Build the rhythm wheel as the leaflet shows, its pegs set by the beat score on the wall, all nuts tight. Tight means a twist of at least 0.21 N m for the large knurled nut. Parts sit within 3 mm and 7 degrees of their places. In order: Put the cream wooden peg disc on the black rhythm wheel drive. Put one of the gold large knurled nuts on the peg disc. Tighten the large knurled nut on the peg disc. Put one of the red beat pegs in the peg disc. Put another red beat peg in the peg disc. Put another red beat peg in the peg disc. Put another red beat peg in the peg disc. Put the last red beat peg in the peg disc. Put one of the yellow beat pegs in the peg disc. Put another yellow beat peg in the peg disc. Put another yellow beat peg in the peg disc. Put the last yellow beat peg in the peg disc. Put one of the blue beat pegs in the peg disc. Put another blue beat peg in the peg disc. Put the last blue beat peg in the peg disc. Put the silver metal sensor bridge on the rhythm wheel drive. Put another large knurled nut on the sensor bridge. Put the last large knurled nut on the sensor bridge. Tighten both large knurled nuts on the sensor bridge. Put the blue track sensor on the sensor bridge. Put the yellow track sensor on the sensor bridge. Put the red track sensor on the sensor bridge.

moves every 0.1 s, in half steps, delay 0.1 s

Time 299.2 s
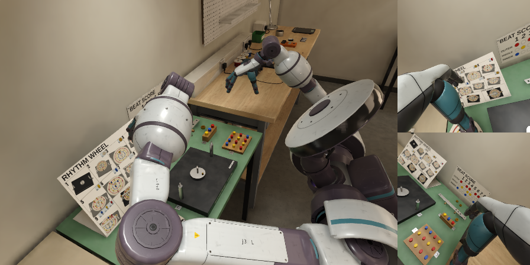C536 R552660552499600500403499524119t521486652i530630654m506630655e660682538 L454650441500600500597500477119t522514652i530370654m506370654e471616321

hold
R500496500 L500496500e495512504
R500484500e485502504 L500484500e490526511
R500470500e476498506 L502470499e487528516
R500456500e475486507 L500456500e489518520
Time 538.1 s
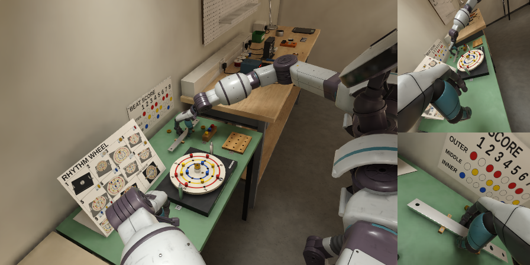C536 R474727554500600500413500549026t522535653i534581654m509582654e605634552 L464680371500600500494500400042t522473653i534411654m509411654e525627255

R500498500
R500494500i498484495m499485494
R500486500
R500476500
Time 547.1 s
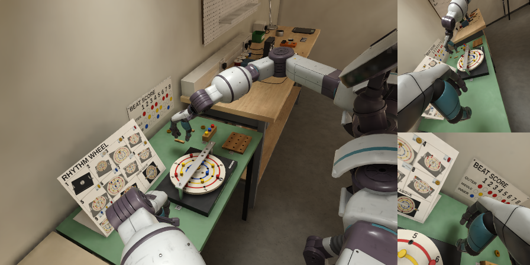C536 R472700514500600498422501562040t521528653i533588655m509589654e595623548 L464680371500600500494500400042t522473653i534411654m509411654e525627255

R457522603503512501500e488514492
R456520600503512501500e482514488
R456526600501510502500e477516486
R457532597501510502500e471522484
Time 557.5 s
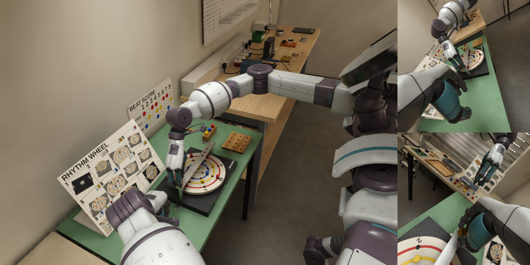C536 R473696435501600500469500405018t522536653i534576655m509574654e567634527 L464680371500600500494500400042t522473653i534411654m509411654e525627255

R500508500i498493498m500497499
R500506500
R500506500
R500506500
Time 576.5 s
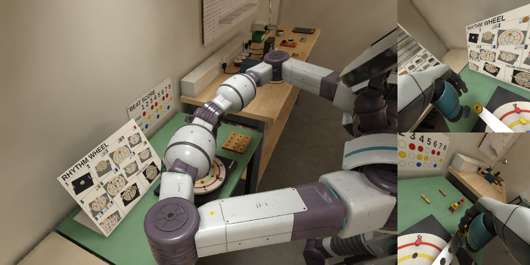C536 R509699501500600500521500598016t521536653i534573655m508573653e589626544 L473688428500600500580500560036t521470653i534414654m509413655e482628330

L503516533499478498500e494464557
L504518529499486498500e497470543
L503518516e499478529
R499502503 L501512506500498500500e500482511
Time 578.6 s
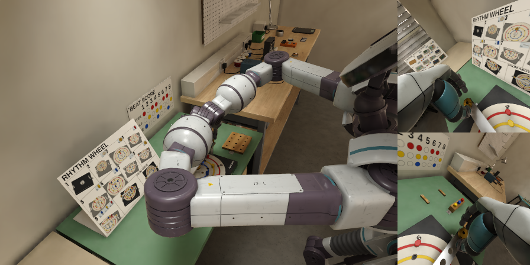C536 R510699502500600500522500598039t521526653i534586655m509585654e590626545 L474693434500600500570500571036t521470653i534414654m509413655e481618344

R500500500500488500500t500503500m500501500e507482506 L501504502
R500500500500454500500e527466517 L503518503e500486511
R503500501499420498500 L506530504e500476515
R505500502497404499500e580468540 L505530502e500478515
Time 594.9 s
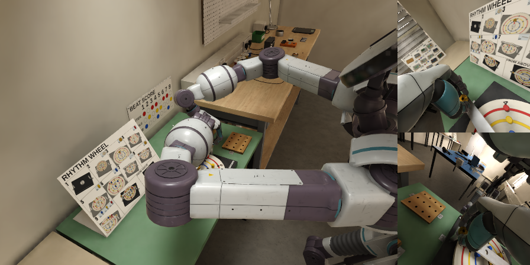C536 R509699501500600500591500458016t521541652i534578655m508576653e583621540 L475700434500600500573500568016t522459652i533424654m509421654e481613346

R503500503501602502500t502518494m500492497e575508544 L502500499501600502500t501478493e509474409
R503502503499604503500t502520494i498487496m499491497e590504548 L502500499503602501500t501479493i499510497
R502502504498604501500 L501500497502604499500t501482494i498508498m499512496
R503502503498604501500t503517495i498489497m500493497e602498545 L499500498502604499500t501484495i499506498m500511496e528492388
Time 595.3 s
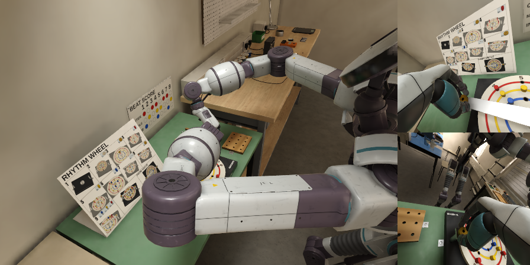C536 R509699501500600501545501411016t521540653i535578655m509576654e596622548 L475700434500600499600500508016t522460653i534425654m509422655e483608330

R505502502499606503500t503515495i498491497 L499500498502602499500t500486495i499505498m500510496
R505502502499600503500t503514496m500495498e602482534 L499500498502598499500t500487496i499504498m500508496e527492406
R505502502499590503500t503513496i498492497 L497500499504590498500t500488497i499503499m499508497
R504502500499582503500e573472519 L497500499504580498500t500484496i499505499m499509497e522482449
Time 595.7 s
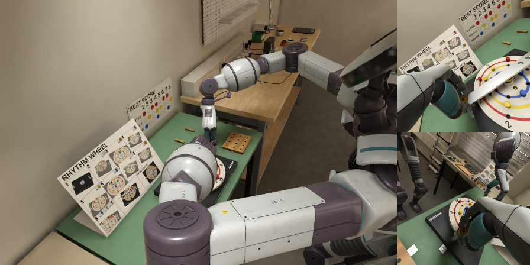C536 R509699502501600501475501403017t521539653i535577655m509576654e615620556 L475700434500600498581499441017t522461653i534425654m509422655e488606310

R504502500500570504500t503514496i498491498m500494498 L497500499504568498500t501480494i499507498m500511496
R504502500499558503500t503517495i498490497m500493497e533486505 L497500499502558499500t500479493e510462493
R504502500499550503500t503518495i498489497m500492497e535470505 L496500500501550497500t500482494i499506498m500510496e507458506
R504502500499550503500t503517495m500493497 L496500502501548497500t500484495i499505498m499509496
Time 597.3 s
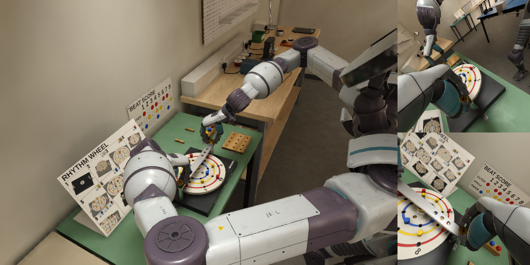C536 R510699501500600499410501543017t522540653i535579655m509577654e624616558 L475700433500600500428500431017t523461653i533424654m509423654e485620315

R500500496504602500500t502514496 L499500507498602501500e479504609
R498498496504602498500t502515495i497488496e385510456 L499498507498604501500
R498498496503604497500e390510452 L501500508496604500500e488484610
R497498497503598497500e396478447 L501500508496602502500e493472605
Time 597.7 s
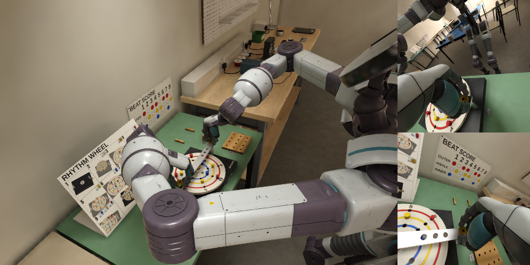C536 R510699500499600498460501592017t523540653i534578655m509576654e604619552 L474700433500600502400500495017t523460653i533424654m509422655e481622334

R498498496504564498500t502516495e429466461 L501498508496602502500e498474592
L503498507496596502500e501484574
Rt503518495i498487496m500492497 L503498507496564502500e501494548
R500496500501500497500t502519494i498486496 Le501494523
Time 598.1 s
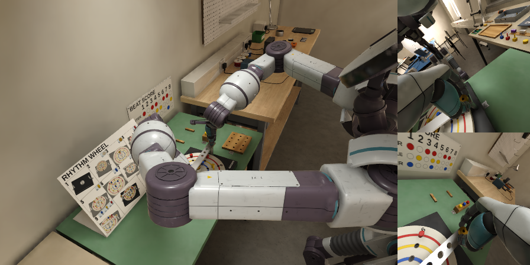C536 R510699500499600499506501600017t522540652i534578655m508576654e591615545 L474700433501600501421500561017t523460653i534423654m509422655e481618351

Rt502516495i498488496m500494497
Rt501512497i498490497m500496499 Lt496482494m499512495
Rt501509498i499492498m500497499 Lt497487496i499506499m499509497
Rt500503499i500497499m500499499 L504498505t499496499i500502500m500503499
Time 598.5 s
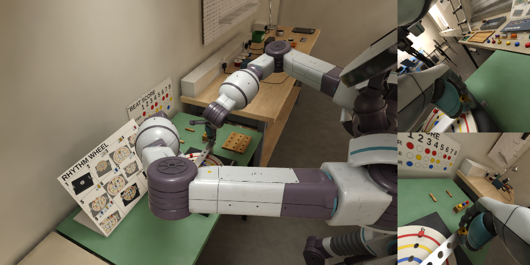C536 R510699500500600500506500600017t522540652i534578655m509576654e590615545 L474700434500600500428500570017t523460653i534423654m509421655e481617353

Rt500500499i501500500m500500499 Lt500501500i500499500m501500500
Rt500499500i500501500 Lm500499500
Rm500501500 Lt499501500
Rt500499500i499501500 L501500502500500500500i500499500m500499500
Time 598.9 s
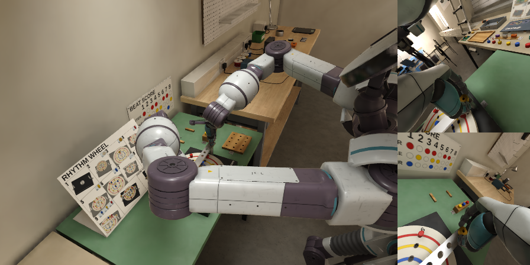C536 R510699500500600500506500600020t522538652i535580655m509577654e590615545 L474700434500600500428500570020t524462653i534421655m510420655e481617354

Rt500498500i499503500m500503500 L501500502t499503500i500498500m500497500
Rt500493500i499507499m500508500 Lt499507500i499493500m500493500
Rt500493500m500509500 Lt498509500i499492500
Ri500504499m500506500 Lt498506500m500497499
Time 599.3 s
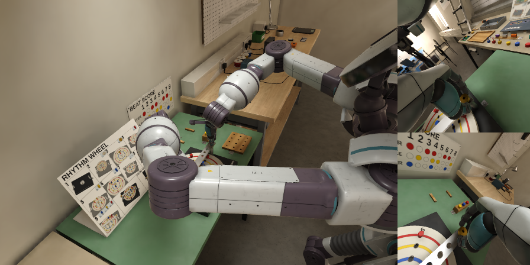C536 R510699500500600500506500600026t522536653i534583655m509581654e590615545 L474700434500600500428500570027t523465653i534418655m509417655e481617354

Ri500501500 Li500499500
Ri500499500
R502500499500494500500t500499501 L500500500500494500500
R503502501500460500500 L499500498500460500500
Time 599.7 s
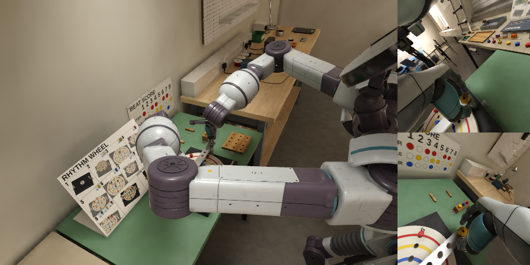C536 R510699500500600500506500600036t521530653i534587654m509587654e590615545 L474700434500600500428500570036t522470653i533413655m509414654e481617354

R503502501500422500500e564482533 L499500498500422500500e498510451
R503500503500400500500 L500500496502402499500
R504500500498396501500e604482544 L501498497502398499500e502508419
R505500502497396499500 L501498497502396499500
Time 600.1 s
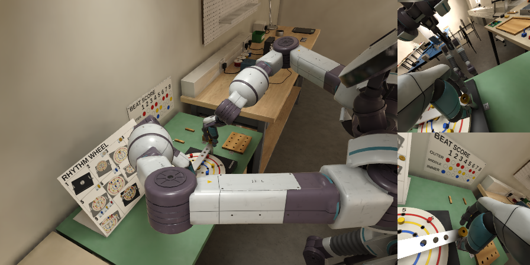C536 R510699500501600501454500589036t521530654i534586654m509587654e600612550 L474700434499600499403500524036t521471653i533414655m509414654e481619346

R503500503496396500500e612490539 L499498498504396498500e511498399
R503502503496400502500 L501502497504400498500
R502500504496404502500e590492522 L498498496504406498500e519492398
R502500504496412502500 L503500497504414498500
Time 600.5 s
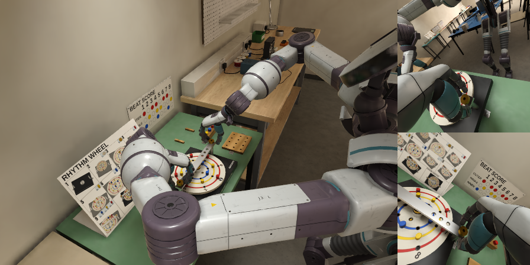C536 R510699500501600501407501537036t521530654i534586654m509587654e620610557 L474700434499600498411498454036t521471653i533414655m509414654e482619327

R500498504496422502500e546482506 L501498497504424498500e521486421
R502502504496430500500e522468501 L502500499504430500500
R500500504496438500500e507462495 L500498500504438500500e513490460
R499500503496444500500 L502500499504444500500e517478453
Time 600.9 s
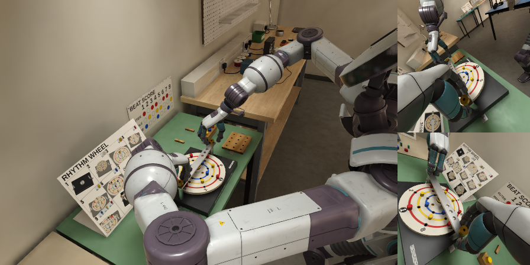C536 R511699501501600502401501483036t521530654i534586654m509587654e629606558 L475700434500600499447499415036t521471653i533414655m509414654e486616312

R497500503496448500500 L501500497504448500500
R496500502497450499500e500530504 L500496500503450501500
R497504499497450499500e502570510 L503502501502452499500
R498502501497450499500e504580509 L501500502503452501500e508452488
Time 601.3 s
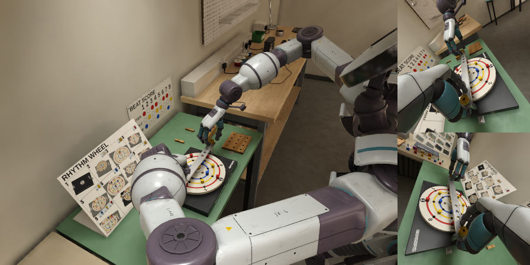C536 R510699501500600501414501449036t521530654i534586654m509587654e629604558 L475700433500600499480499402036t521471653i533414655m509414654e489610305

R499500503497450499500 L502500499501452502500
R498498501497450499500 L500496500501452502500e508466492
R499504498497450499500 L504504498500450500500e502514484
R497502499499448498500e480518498 L502502499500448500500e503548477
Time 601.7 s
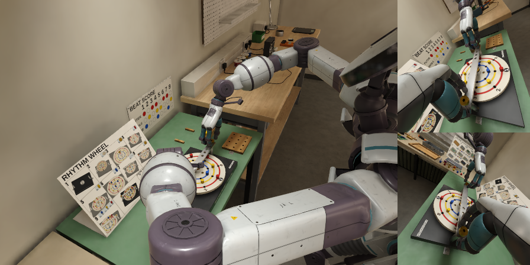C536 R510699502500600500437500422036t521530654i534586654m509587654e627617559 L475700434500600500515500401036t521471653i533414655m509414654e491602304

R496498500500446500500 L500498500500446500500e501566478
R496498500499442498500 L500500500501444502500e500574485
R496500502499436498500 L500500500501436502500
R496498500501428497500 L499498503501428502500
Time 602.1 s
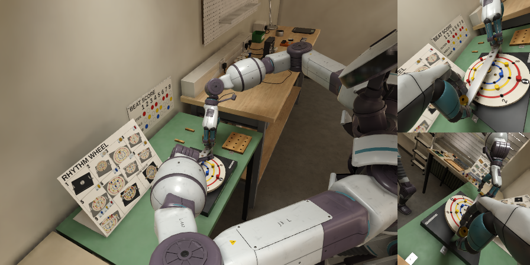C536 R510699502499600499471499404036t521530654i534586654m509587654e619621557 L475700434501600500551500414036t521471653i533414655m509414654e491614300

R497506499501420497500 L501504502500420500500
R496502500501410497500e408510463 L501502502498410501500e473518568
R496500500501402497500 L501502502498402501500
R495498498504398498500e399484452 L502500504496398502500e467512610
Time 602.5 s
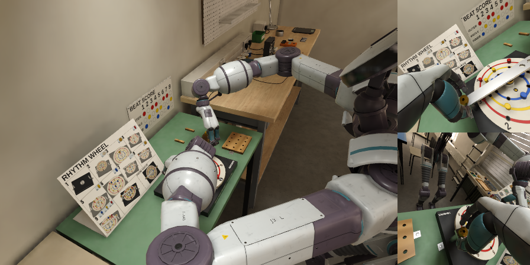C536 R509699502499600499530499405036t521530654i534586654m509587654e605625552 L475700434501600501590499457036t521471653i533414655m509414654e488620307

R495498498504396498500e406474449 L501502502496398502500e469500620
R497494499504396498500e416472451 L502500504496398502500e474498622
R499496498503408497500 L501500502496396500500e482496619
R500498500506446498500 L503500503495398498500e488462618
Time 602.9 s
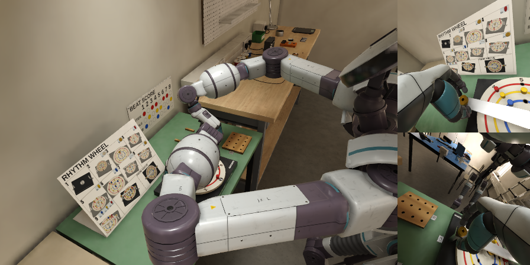C536 R509699501499600498586500448036t521530654i534586654m509587654e587622543 L475700434500600502596499528036t521471653i533414655m509414654e482621327

R498498501506480498500 L502498504496410500500e495430611
L502496504494446501500
Le501478532
hold
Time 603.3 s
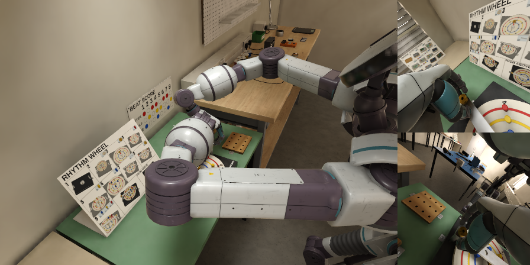C536 R509699501500600499593499463036t521530654i534586654m509587654e582620540 L475700435500600501570500571036t521471653i533414655m509414654e481612346

hold
L501502497
Rt500502500i500501501 L500500500500498500500t500499500i500501500
Rt500505500i500497501m500497501 Lt500496500i500504500m500504500
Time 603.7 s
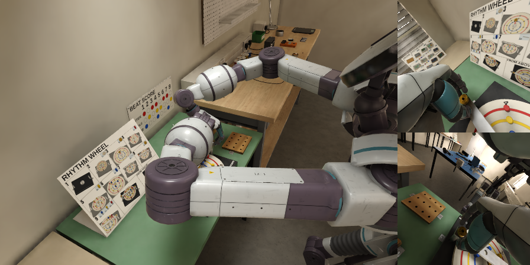C536 R509699501500600500593500463036t521530654i534586654m509587654e582620540 L475700434500600500570500571036t521471653i533414655m509414654e481612347

Rt500506499i500494500m500493500 Lt500492500i500508500m500507500
R500500500t500506500m500490501 Lt500490500i500505500
Rt500505500i500493500m500495500 Lt500496500i500505500m500505500
Ri500495500m500495500 Lt500497500i500504500m500499500
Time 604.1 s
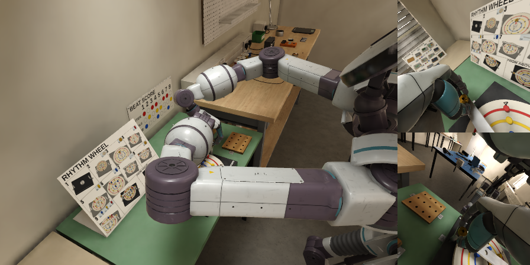C536 R509699501500600500593500463024t522536653i534581655m509579655e582620540 L475700434500600500569500572022t522462653i533420655m509419655e481612347

Rt500500499i500499500m500498499 Lt500495499i500504499m499504499
Rt501510497i499496498m500493497 Lt502483495i499508497m499509496
Rt502520493i498491496m500489495 L501502502500502500500t502476492i498512496m499514495
R500500500500514500500t503527491i498487496m499486494 L501500502500530500500t502481494i499510497m499510496
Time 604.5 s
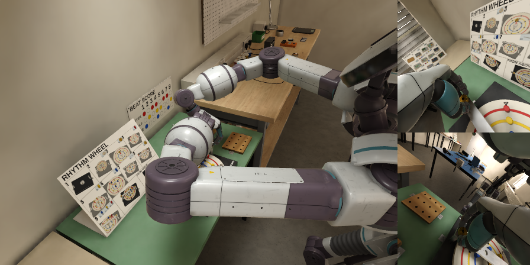C536 R509699501500600500593500463019t522538653i534579654m509578654e582620540 L475700434500600500570500572018t522460653i534422654m509420654e481612347

R501500502501534502500t503527490i498486496m499485494 L500500500500568500500t501482494m499511496e504478453
R501502502501548502500t503527490e530508520 L502500499500594500500t502480493i499511497m500512496
R501502502500552500500i498486495 L501498497501602502500t502477492i498511497m500513496
R501504502498566501500e547504528 L499498498503602501500t502475491i498512496m500514495e517482393
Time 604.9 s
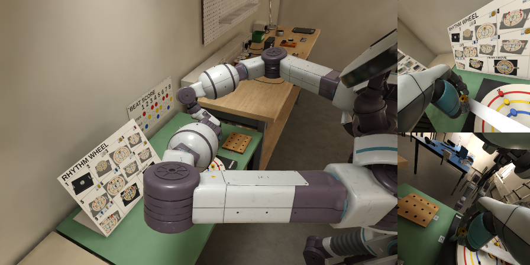C536 R509699501500600501581500441017t521540652i534578654m508577654e585621542 L475700434500600499595500531017t522459652i534424654m509421654e482608339

R503506501498586501500t503524492i498488496m500487495 L499500498502602499500t502477491i498511496m499513494
R503504503499600503500t503522493i498489497m500490496e590504546 L499498498502604499500t502479493i498509497m500511496e523492386
R505506502498604501500t503522493i498490497 L497498499502604499500t501481494i498507498m500510496
R505504502498598501500t503520493m500491496e596496541 L497498497504596498500t501481494e529492411
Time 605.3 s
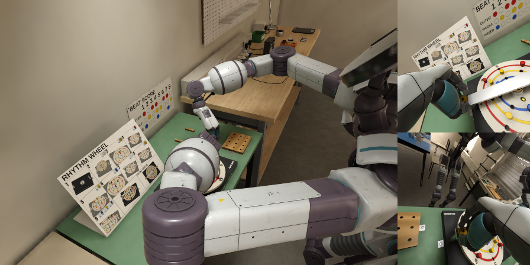C536 R509699502500600501533501406016t521540652i534578654m508576654e597622549 L475700434500600498592499460016t522460653i534425654m509422654e485605319

R504506500498588501500t503519494i498491497 L497498497504586498500t501482495m500509497
R504506500499578503500t504518495i498493498m500492497e577488528 L497498499504578498500t501483495i499506498e516478456
R504504500499566503500t504517495 L496500500504566498500t501484495m499508497
R504504500499554503500t504518494e540498511 L496500502502554499500t501485495e508470494
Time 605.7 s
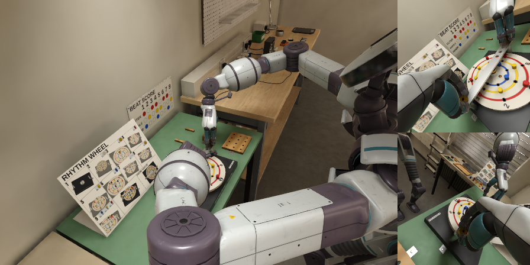C536 R509699502501600501474501404016t520540652i534577654m508576654e614620556 L476700434500600499553499415017t522461653i534424654m509422655e490602305

R504506500498548501500e546488511 L496500502502546499500i499505498m499507497e507458510
R504506500498548501500 L496498502501546497500m500507497
R504506498499548503500 L494498502501544497500t500482495i499506498m500508497e500490504
R504506498501546502500t505519494i498491497m500490496 L494498502500544500500t501479493i498508497m500509496e495536493
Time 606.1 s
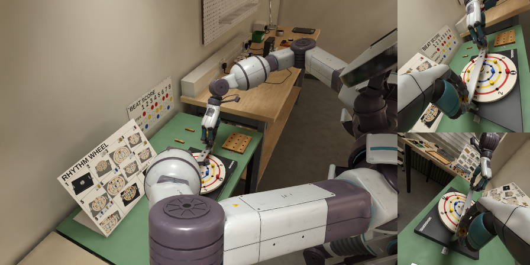C536 R510699502500600500442500418016t520540652i534577654m508576654e623617558 L475700433500600499522500402017t522461653i534424654m508422654e491595306

R504506498500544500500 L494498502500544500500t501478493m500510496e492570482
R504506498500544500500 L494498502501544497500m500509496e493582483
R504506500500546500500t505520494 L495498504501546497500t500478493
R504506498502550499500 L497498503502548499500
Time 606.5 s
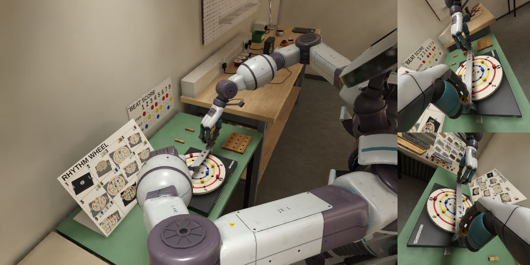C536 R510699501500600500420500440016t521540652i534577654m508576654e629612559 L475700433500600499491499400017t523461653i533424654m509422654e490606304

R504506498502552499500e514504503 L497498503502552499500i499509497
R504506498502554499500e515524504 L495498504499554498500
R504506498502556499500 L496498506499556498500
R504506498503562501500 L496498506499560498500t499479493
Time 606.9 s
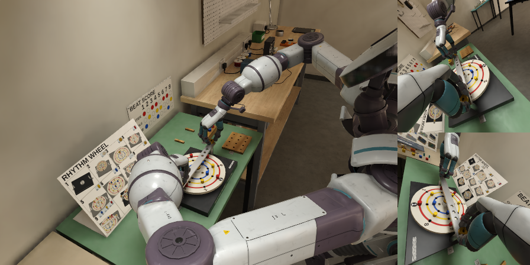C536 R510698501501600500404500474016t521540652i534578654m508576654e632612559 L475700433499600500455500411017t523460653i534424654m509422654e488615307

R504506498501566502500 L498498505499562498500
R501504497501570502500 L498498505500568500500e480514565
R501506497502580499500e454516494 L499498507500578500500
R501504497502590499500e428508485 L499498507497590499500
